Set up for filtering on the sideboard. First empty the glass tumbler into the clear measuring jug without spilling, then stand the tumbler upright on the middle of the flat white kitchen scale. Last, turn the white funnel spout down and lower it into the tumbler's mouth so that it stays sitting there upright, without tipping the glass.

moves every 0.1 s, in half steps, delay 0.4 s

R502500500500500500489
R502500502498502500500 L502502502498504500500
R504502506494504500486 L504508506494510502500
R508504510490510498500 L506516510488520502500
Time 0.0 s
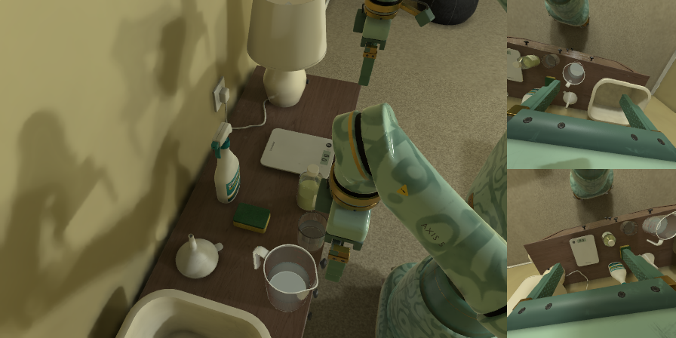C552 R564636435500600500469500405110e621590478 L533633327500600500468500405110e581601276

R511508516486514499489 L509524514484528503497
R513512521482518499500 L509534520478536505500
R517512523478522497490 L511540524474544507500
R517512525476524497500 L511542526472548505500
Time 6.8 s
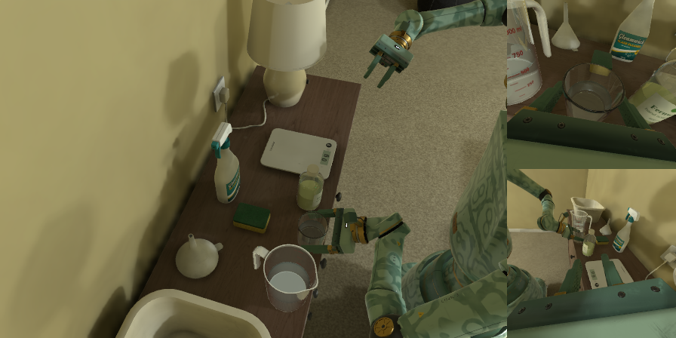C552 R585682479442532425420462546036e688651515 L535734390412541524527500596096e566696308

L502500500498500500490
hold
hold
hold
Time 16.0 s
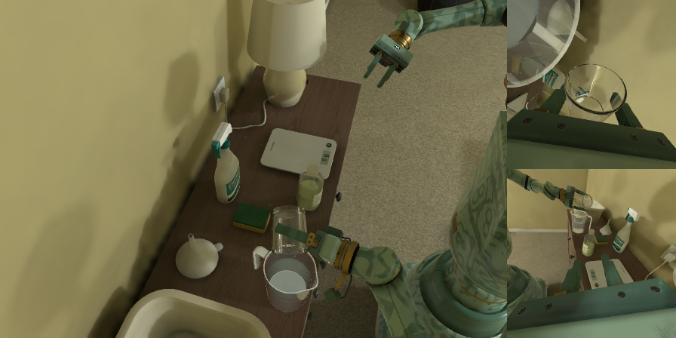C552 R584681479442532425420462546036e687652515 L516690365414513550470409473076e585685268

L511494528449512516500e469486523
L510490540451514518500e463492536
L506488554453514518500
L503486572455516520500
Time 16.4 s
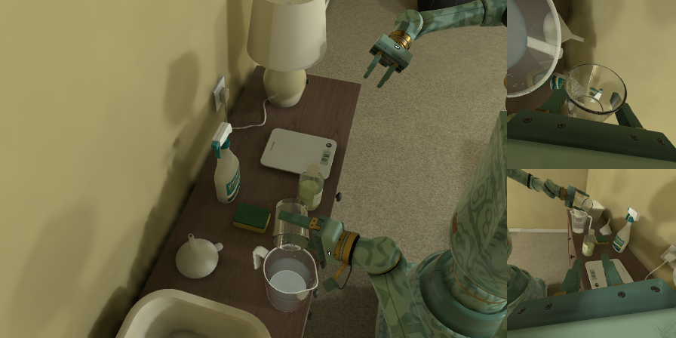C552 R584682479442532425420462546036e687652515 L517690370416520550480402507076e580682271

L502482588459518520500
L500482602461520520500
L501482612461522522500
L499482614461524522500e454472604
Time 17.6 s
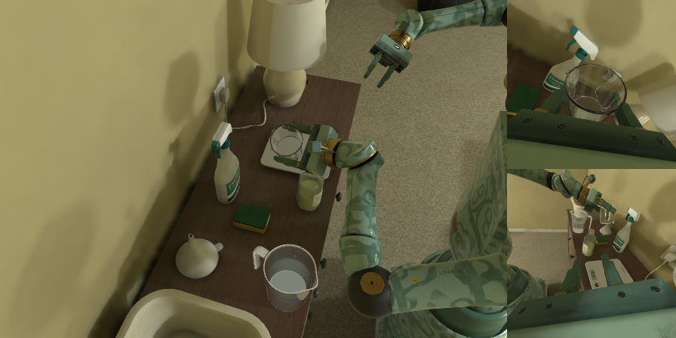C552 R584682479442532425420462546036e688652515 L519684426424534556538454580076e553673322

L530554595477514513500
L528556585478514511500
L523560571482512509500
L516566549488508506500
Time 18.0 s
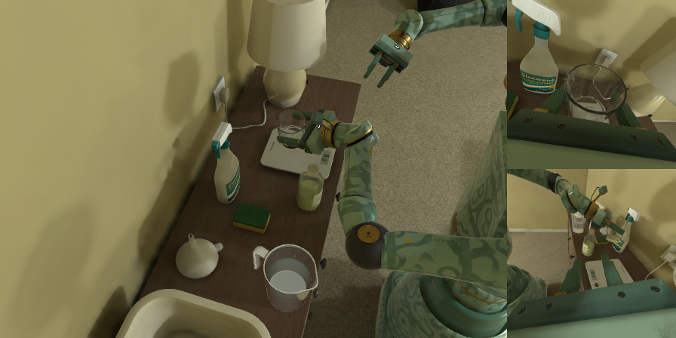C552 R584682479442532425420462546036e688652515 L525695451427537557554480582076e556672345

L511570532492506504500
L507568514
L504564500
L502554496e516520507
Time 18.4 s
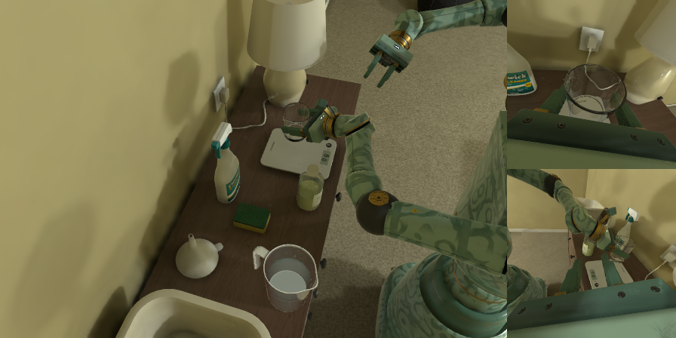C552 R584682479442532425420462546036e687652515 L529706468429540557561496579076e564673364

L500544496e514514507
L502532498e510514506
L502522498
L502514498
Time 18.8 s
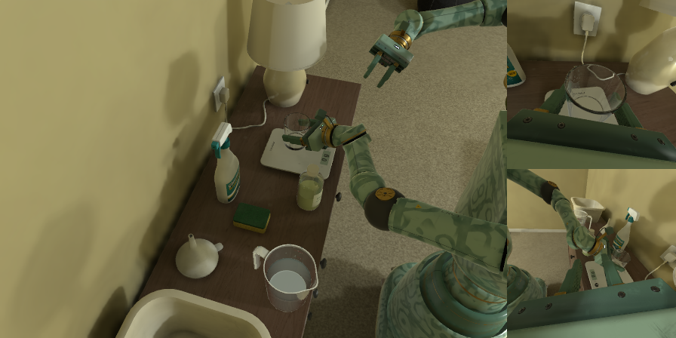C552 R584682479442532425420462546036e688652515 L531722472429540558563500577076e571679370

L502510498
L502508498
L500508498
hold
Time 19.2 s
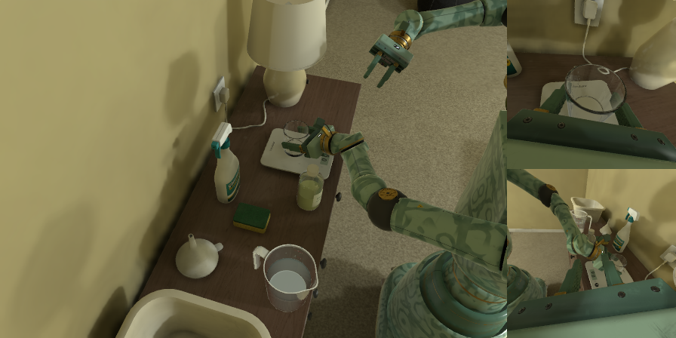C552 R584682479442532425420462546036e688652515 L531729472429541558563500577076e573682371

hold
L500510498498500498526
hold
hold
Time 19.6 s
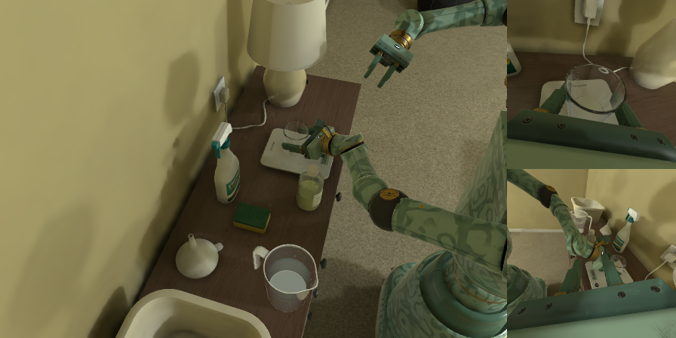C552 R585681479442532425420461546036e688652515 L531729472429540558563500577076e574683372

hold
L506494496
L512490492
L519486483
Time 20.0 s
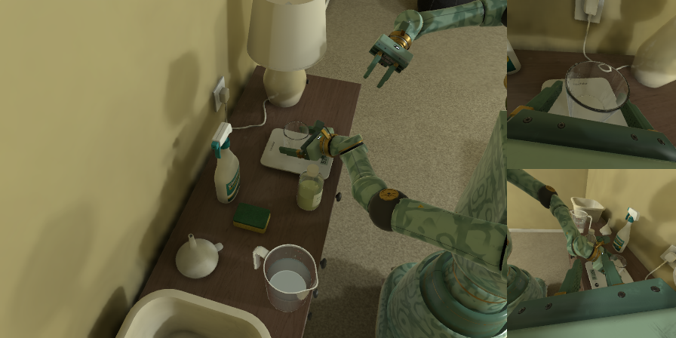C552 R584682479442532425420462546036e687652515 L531731472429541558563500577102e574683372

L529478477
L535462473
L539444470
L535428473
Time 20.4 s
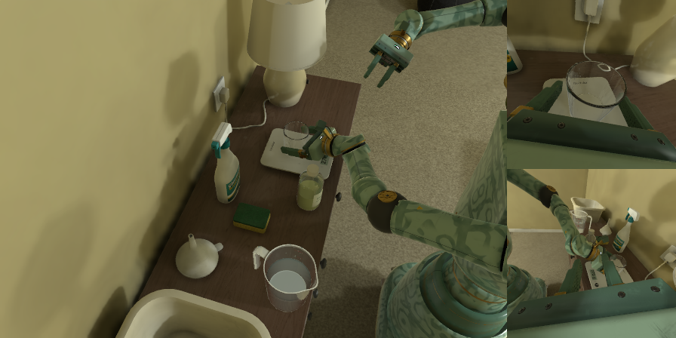C552 R584682479442532425420462546036e688652515 L532730471429541558563500577102e573683371

L529412477
L519404477500498500494e475462481
L507406474500496500500
L489422464500494498493
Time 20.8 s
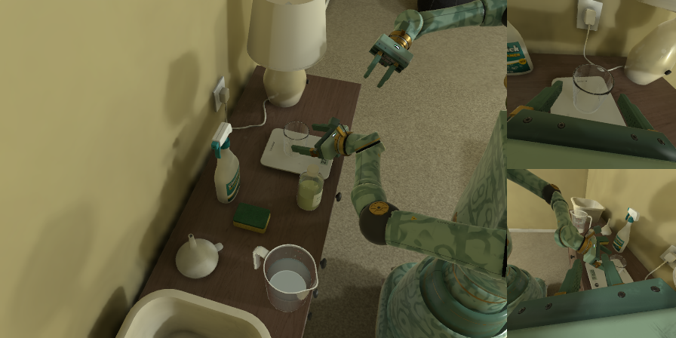C552 R584681479442532425420462546036e688652515 L539722465430541558563500577102e567682363

L470448451498492494500
L449472436498488494492
L435496423498486492500
L424508415496484492493
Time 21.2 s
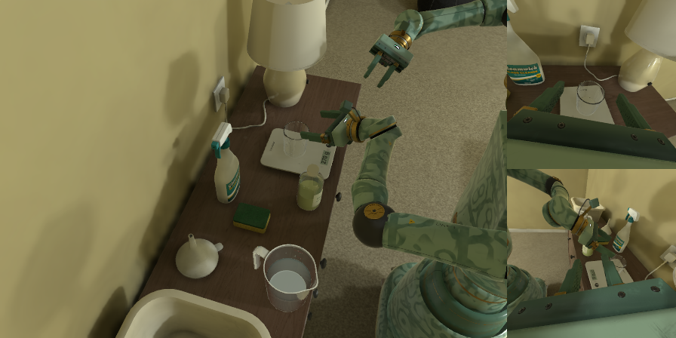C552 R584681479442532425420462546036e687652515 L543702460429541557563500578096e562675358

L420514409496482492500
L422516411496482490494
L422518411496482490500
L420518411496482492495
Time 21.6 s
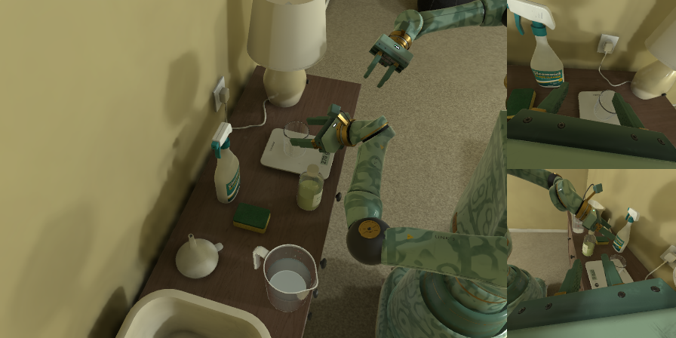C552 R584682479442532425420462546036e687652515 L531696444426546549555498583074e557672347

L420520409498482492500e494488440
L422522409496484490496
L424520411496484490500
L424522411496482492495
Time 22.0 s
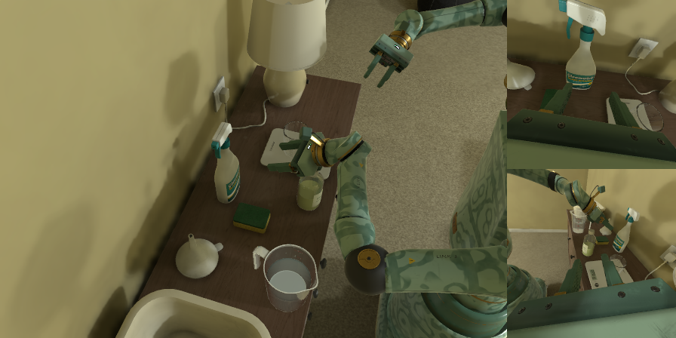C552 R584681479442532425420462546036e688652515 L513700425424553538543498590063e553672332

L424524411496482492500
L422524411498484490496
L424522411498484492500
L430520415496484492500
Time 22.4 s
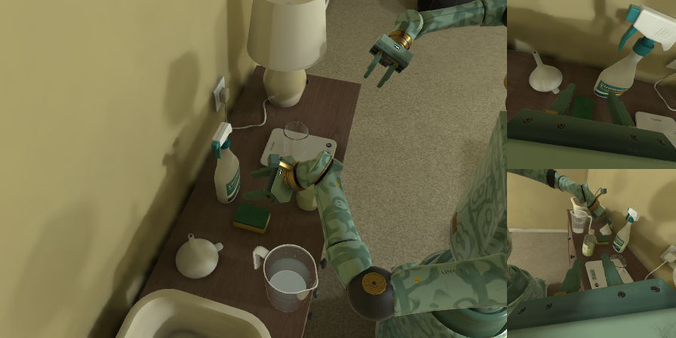C552 R584681479442532425420462546036e688652515 L498704407424558528533498594059e553670320

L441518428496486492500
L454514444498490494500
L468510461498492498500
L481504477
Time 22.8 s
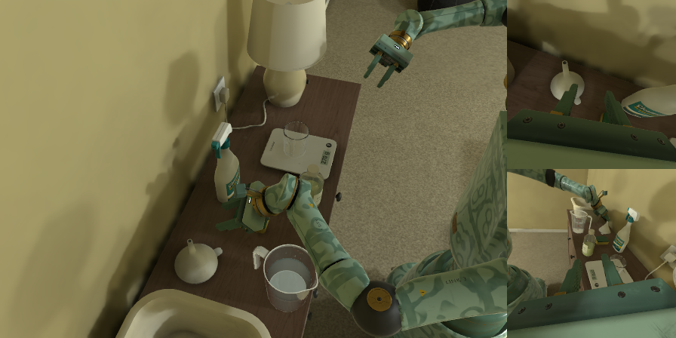C552 R584681479442532425420462546036e688652515 L478711386425564515519499598050e553669313

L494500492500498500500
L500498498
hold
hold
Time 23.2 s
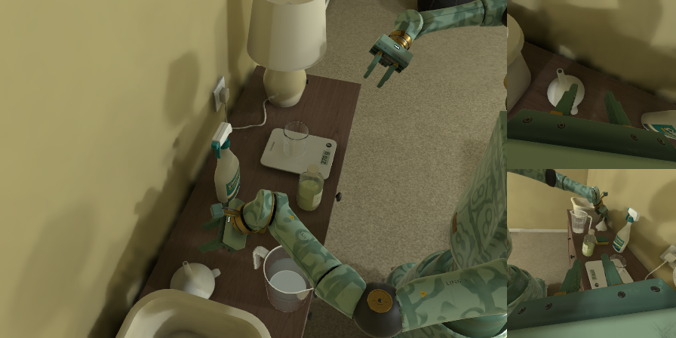C552 R584681479442532425420462546036e688652515 L468714375427567508512500599050e553669313

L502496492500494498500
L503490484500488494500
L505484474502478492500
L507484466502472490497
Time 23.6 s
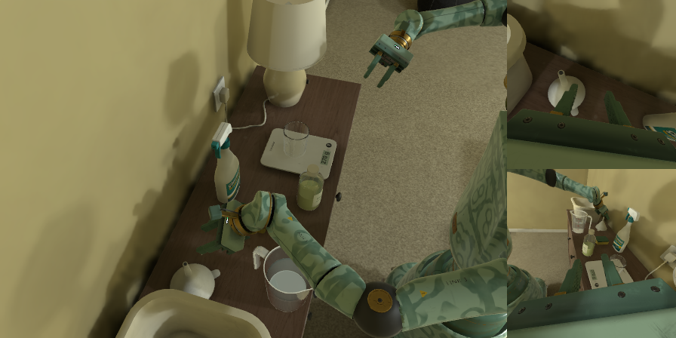C552 R584681479442532425420462546036e688652515 L468714375427568508511500599050e553669313

L502488462500470488500
L494496462500472488500
L487510469500480490500
L479522477500486494493
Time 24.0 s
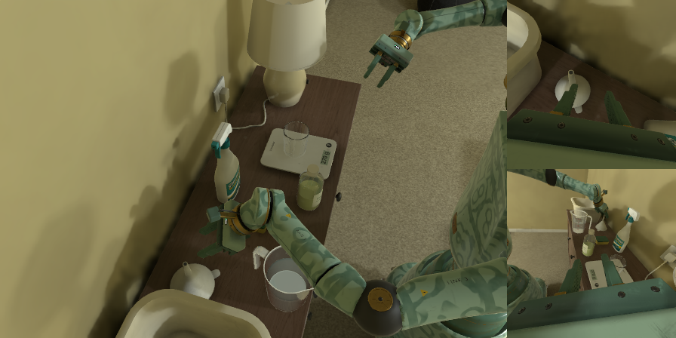C552 R584681479442532425420462546036e688652515 L468711370429571500499499600049e553668313

L473532485
L470538489500498500492
L472536493
L476528495
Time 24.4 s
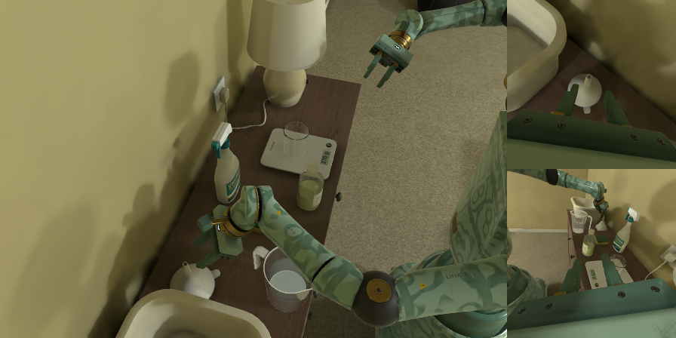C552 R584681479442532425420462546036e688652515 L466712363437576488481500598040e552666317

L482522495
L486516497
L490512498
L494506500
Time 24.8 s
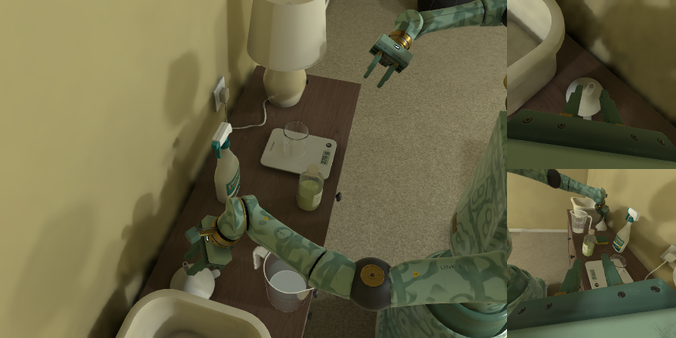C552 R584682479442532425420462546036e688652515 L460719361438577486479500598032e552669324

L498502498
hold
hold
L500498500500500500468
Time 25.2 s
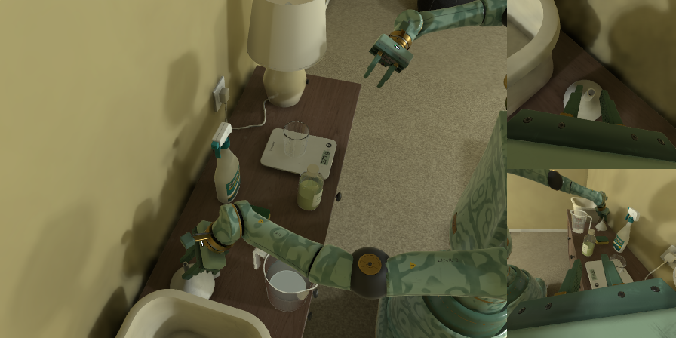C552 R584681479442532425420462546036e688652515 L457724360437577486479500598032e553670330

hold
hold
L502498500
hold
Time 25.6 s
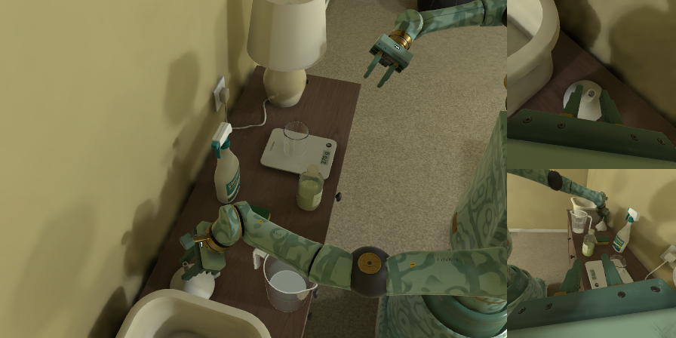C552 R584681479442532425420462546036e688652515 L456724360437577486479500598032e553671331

hold
hold
R494498492496502500500 L502490500
R485498483494506500500 L504480502502500500500
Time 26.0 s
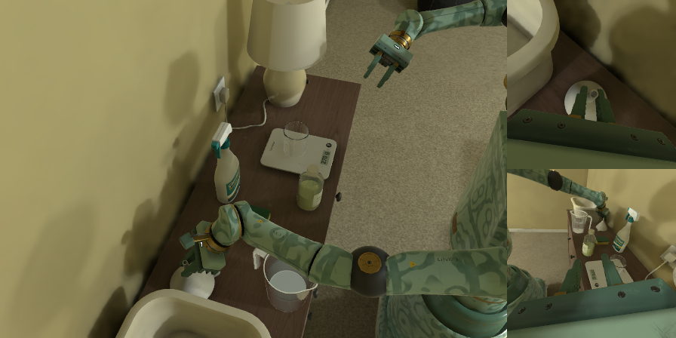C552 R584681479442532425420462546036e688652515 L456724360437577486479500598017e553671331

R473498471492508500500 L510470508508500504500
R462496462488510500500 L519460513514500509500e497486438
R452494452484514503500 L533452523525502513500
R446494446482518503500 L545446534535504517500
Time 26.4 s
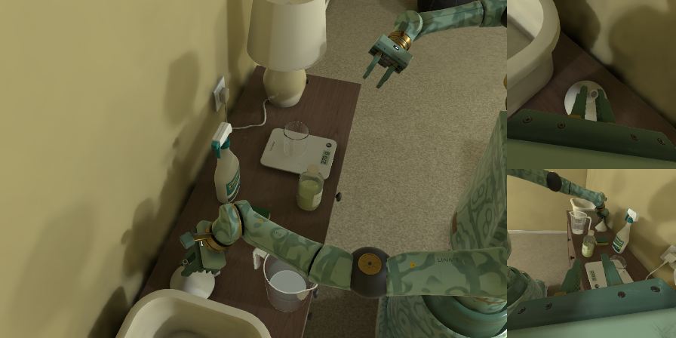C552 R583681478441531425420462547036e687652515 L457723360437577487479500598017e553670330

R442494442480520501500 L554446544543502522500
R442494442480518501500 L560448550549502526500
R442496444482518503500 L564450553551504526500
R442496442480520503500 L568446553551506526500
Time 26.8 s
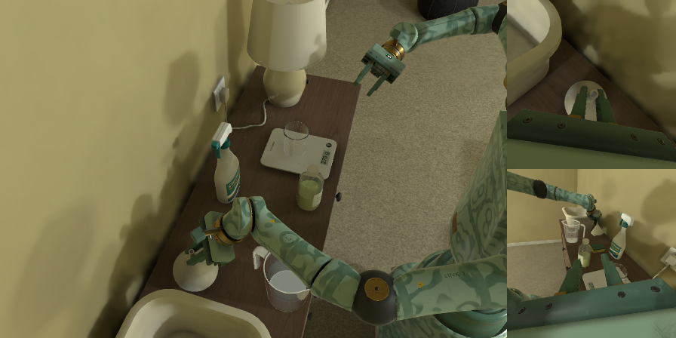C552 R574681469434523428425467558036e682657516 L462713364431573498480484597017e552668318

R443494440480520503500 L570444551551506528500
R446494442480518503500 L572446549551504530500
R446494442480518501500 L578446551551506532500
R444496442480520501500 L582442551549506532500
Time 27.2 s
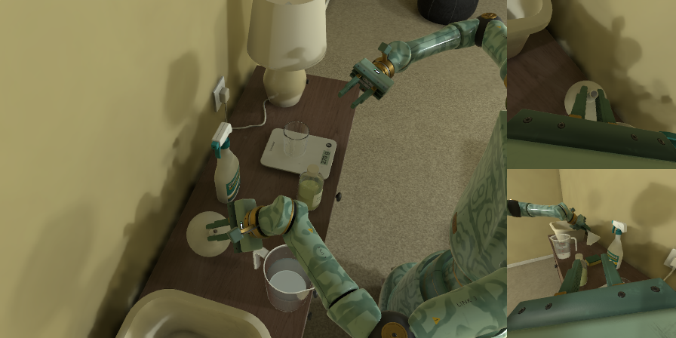C552 R561680457425512435434476571036e672667516 L476702375420555523488448584017e556670301

R445496440480520501500 L584440551549508532500
R448498442482518501500 L584442547549508532500
R454498450484516503500 L578448539545506530500
R462498458486514503500 L565456533537504524500
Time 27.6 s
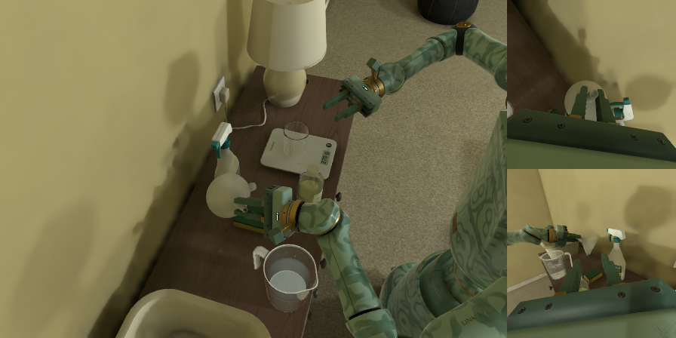C552 R548679444417501445445487582036e656673515 L493690385412524542506419559017e562679293

R471498469490512500500 L551466526527504519500
R481498481494508500500 L535478517519502513500
R492500490496504500500 L516490507
hold
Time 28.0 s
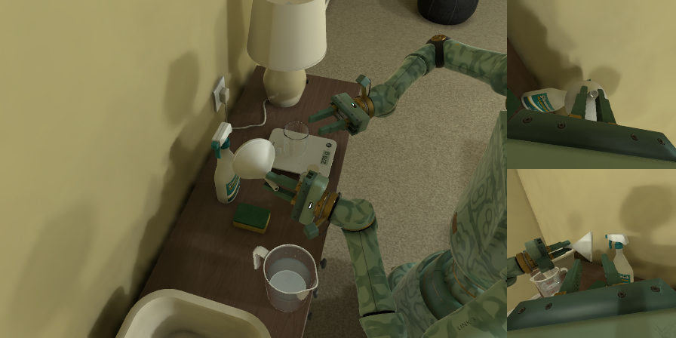C552 R537678432411493456456498590036e639679508 L510678394413490548526407528017e568693296

hold
hold
R498498498500500500497 L502498500
R492498496
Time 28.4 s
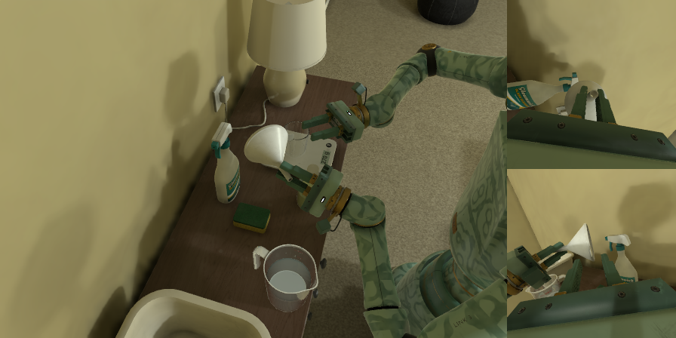C552 R533678428409491460460503592036e632683503 L515674397414478547533407517017e570699300

R486500493500500502500
R480500489498498502494
R474498489498498502500
R471498487500500502493
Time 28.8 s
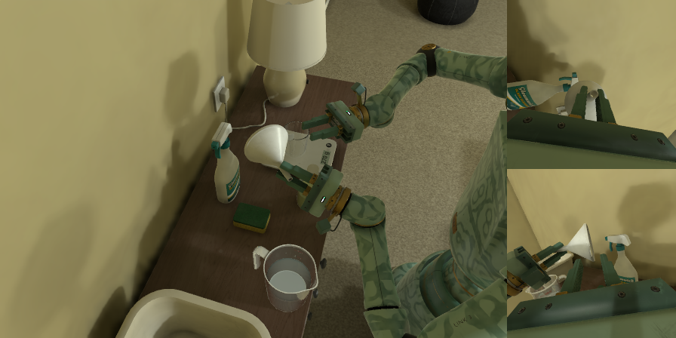C552 R533678428409491461460503592033e632683503 L516674397414478547533407517017e570699300

R473498487500500502500
R476498489
R482496493
R488498495
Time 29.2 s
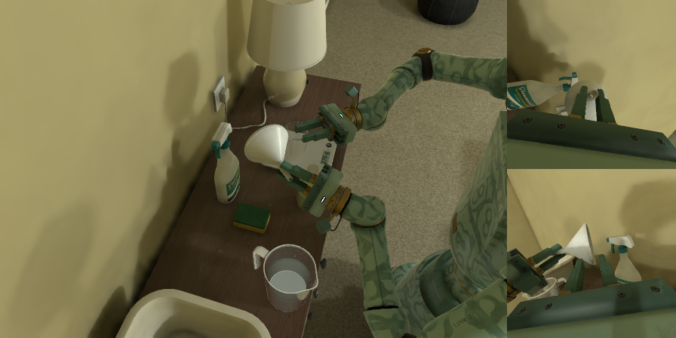C552 R527678426409489460459503591020e629684500 L516674397414478547533407517017e570699300

R492498494
R496498496
hold
R500498500498500502500
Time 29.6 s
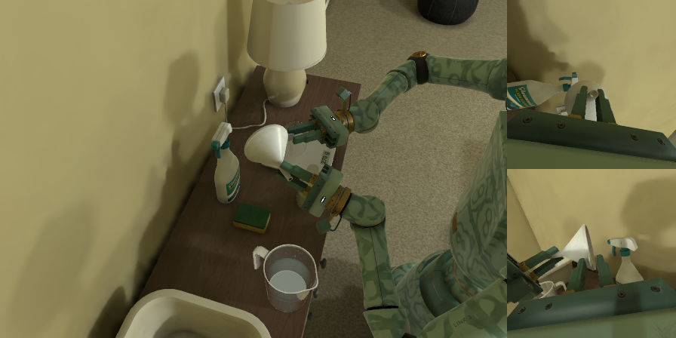C552 R522677424409489460459503591020e624685497 L516674397414478547533407517017e570699300

R500498500498500502480
R502500500500500500500
hold
hold
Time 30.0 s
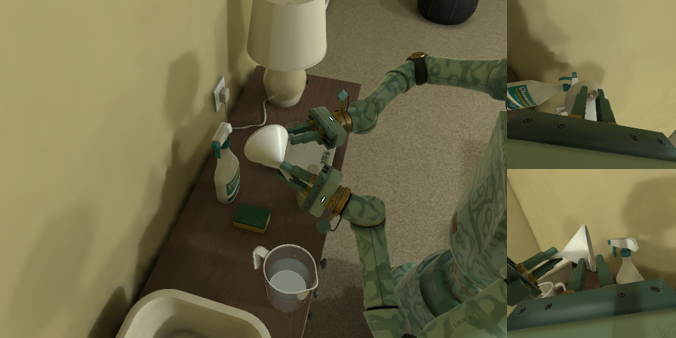C552 R521677423409489460459503591020e623685496 L516674397414478547533407517017e570699300

L500498498500500502500
hold
hold
L502500498500500500533
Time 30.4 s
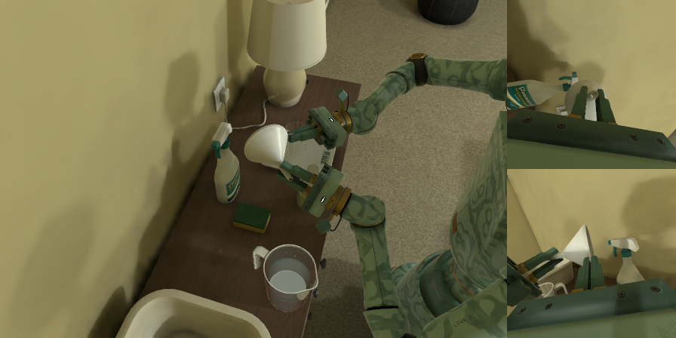C552 R521677423409488460459503591002e623686496 L516674397415478547533407517017e570699300

hold
hold
hold
hold
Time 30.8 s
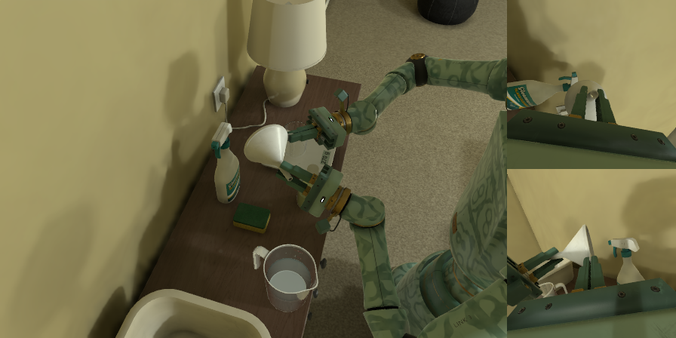C552 R521677423409488459459503591002e623686496 L515674397415478548533407517017e570699300

L510500496
L522504489e505502488
L535508479e513502477
R502498502502500502500 L543510466e523504465
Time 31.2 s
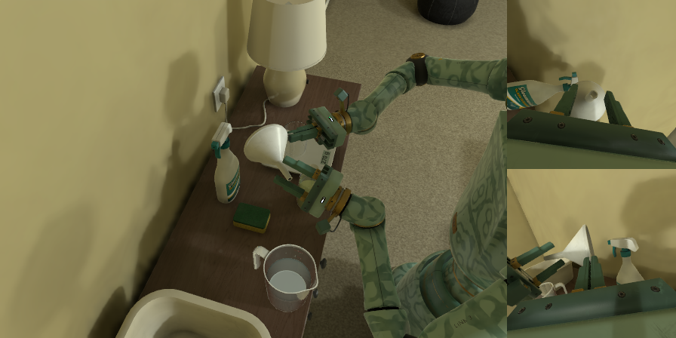C552 R521678423409488460459503591002e623686496 L516674397415478548533407517050e570699299

R506498510508502504500 L540510450e530498449
R511500518516502505500 L531510435e531488435
R515500529526502507500 L517506421e535470418
R520502541536504510500 L500502412e536452412
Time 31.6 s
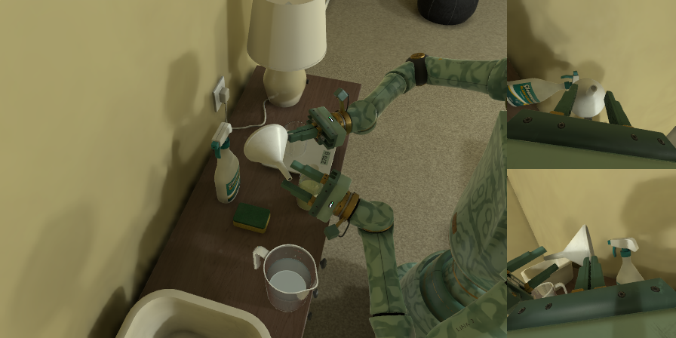C552 R521677423409488460459503591002e623686496 L521676393415478548533407517050e572700296

R524502549545506514500 L490500404e540438410
R526502555551506516500 L488500402e544428414
R528502559551506516500 L486498404e545424426
R528502559551506516500 L486500410500500502500e543424438
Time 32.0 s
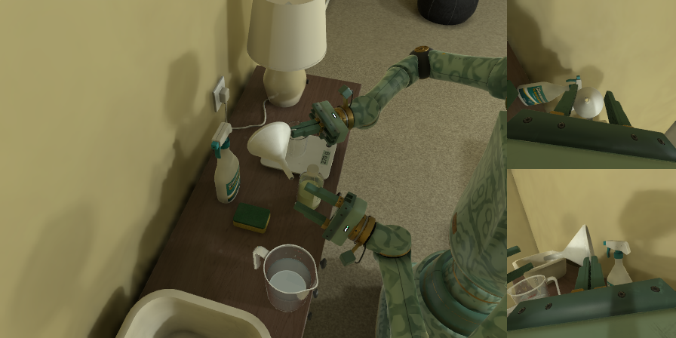C552 R524678428409490460461486591002e626682500 L526678378415478548533407517050e579696282

R528502559553506516500 L489500424e534432457
R526500559553506516500 L492498442
R526498559551506516500 L494500462
R526498559551506516500 L497500478
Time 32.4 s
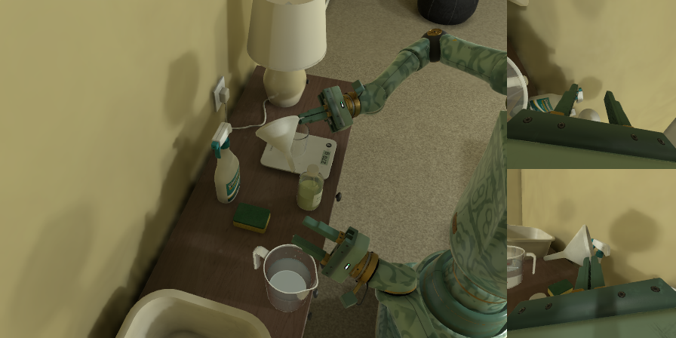C552 R529678439408494461468453582002e634673508 L523678359415478548533407516050e589681263

R528498559551506516500
R528496559551506516500
R526498557551506514500 L500498500
R524502551547504512500
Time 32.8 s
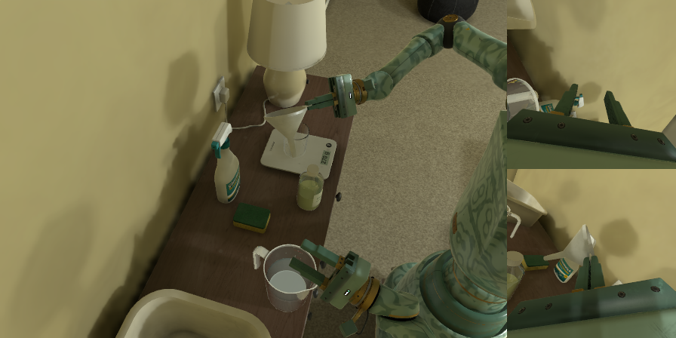C552 R535679452407498464480421558002e644666513 L521678346415478548533407516050e595669256

R520506541536504510500
R515508531526504509500
R509508518516502505500
R504508510508500504500
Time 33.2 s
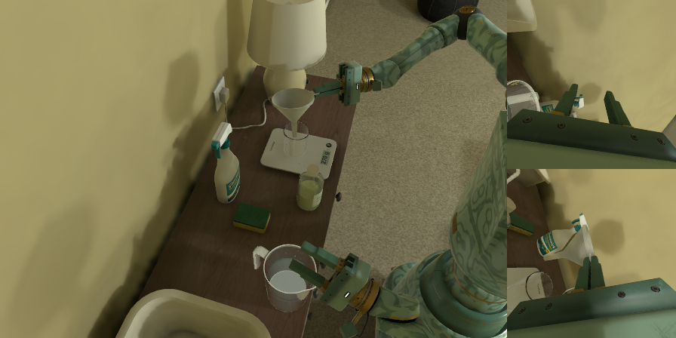C552 R542678467405500469494402519002e655661516 L521678345415478547533407516050e595668255

hold
R500502500
hold
hold
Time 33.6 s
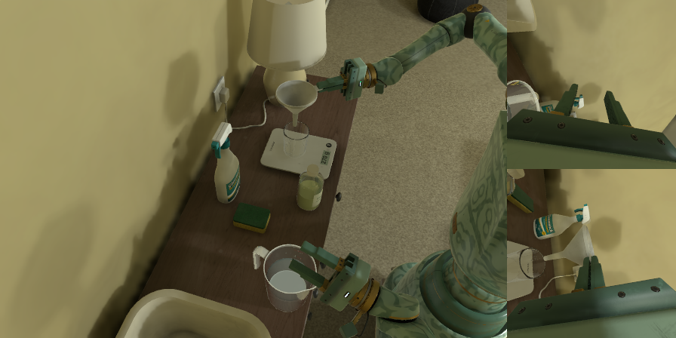C552 R545680472404501471499400501002e661660517 L521678345415478547533407517050e595668255

R504506500
R506514500
R508524500
R508536500
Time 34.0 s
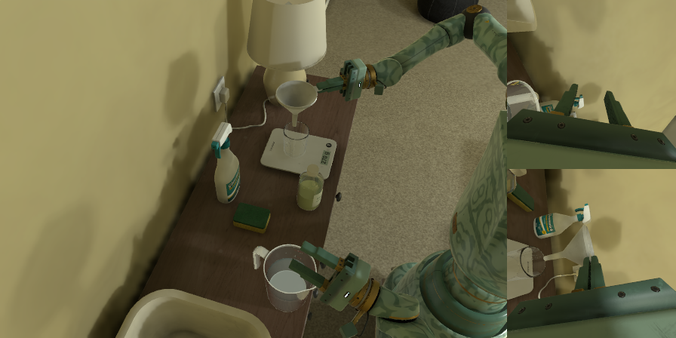C552 R545681473404500471500400500002e661661517 L521678345415478547533407517050e595668255

R508546500
R506554500
R504558498
R504554498
